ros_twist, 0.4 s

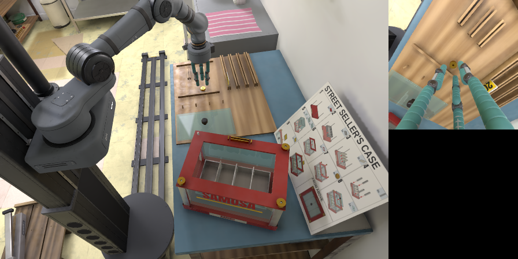R 478 459 66, 0 0 -100, 9 100 0, 37. Base. Camera 441 -501 875, -3 63 -77, 99 -8 -10

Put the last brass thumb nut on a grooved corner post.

twist: {linear: {x: 0.003, y: 0.000, z: -0.063}, angular: {x: 0.00, y: 0.00, z: 0.00}}
gripper: {position: 0.037}
cmd_vel: {linear: {x: 0.000, y: 0.000}, angular: {z: 0.000}}
